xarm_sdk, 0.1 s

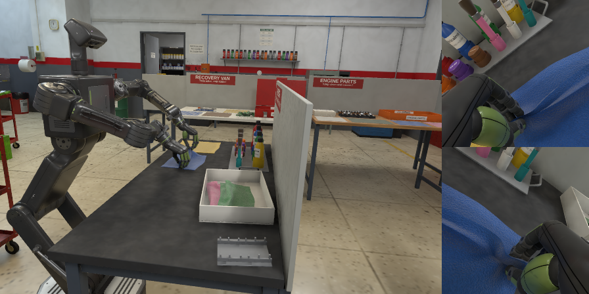R 411 174 15, 10 9 -99, 100 -3 9, 1, tips 17 42 122, 21 58 125, 5 58 125, -12 53 122, -27 55 110. L 406 372 52, 5 -10 -99, -100 3 -5, 1, tips 16 -41 123, 19 -58 126, 4 -57 125, -12 -50 122, -28 -52 109. Base. Camera 765 -1188 481, -12 96 -25, 99 13 4
right.set_servo_cartesian([410.9, 173.8, 15.2, 174.6, -5.2, 88.6])
right.set_gripper_position(10)
right.move_thumb(16.5, 41.9, 122.0)
right.move_index(20.9, 58.2, 125.3)
right.move_middle(4.5, 57.7, 124.6)
right.move_ring(-12.3, 53.4, 121.8)
right.move_little(-27.1, 55.4, 109.5)
left.set_servo_cartesian([406.1, 372.0, 51.6, -177.1, -5.4, -91.9])
left.set_gripper_position(11)
left.move_thumb(16.3, -41.0, 122.7)
left.move_index(19.2, -57.8, 126.0)
left.move_middle(3.8, -56.7, 125.4)
left.move_ring(-12.4, -50.2, 121.8)
left.move_little(-28.1, -51.7, 109.1)
base.move(0.0, 0.0, 0.0)

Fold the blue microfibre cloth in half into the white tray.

right.set_servo_cartesian([409.9, 173.2, 10.1, 175.1, -5.0, 88.6])
right.set_gripper_position(0)
right.move_thumb(18.6, 64.0, 111.5)
right.move_index(19.8, 41.1, 118.2)
right.move_middle(4.7, 50.6, 122.2)
right.move_ring(-12.3, 52.7, 121.8)
right.move_little(-27.1, 54.5, 109.5)
left.set_servo_cartesian([406.9, 372.1, 51.3, -177.1, -5.4, -91.9])
left.set_gripper_position(0)
left.move_thumb(16.3, -41.0, 121.7)
left.move_index(21.2, -57.8, 124.0)
left.move_middle(3.7, -61.7, 124.4)
left.move_ring(-12.4, -61.2, 121.8)
left.move_little(-29.1, -61.7, 110.1)
base.move(0.0, -0.1, 0.0)
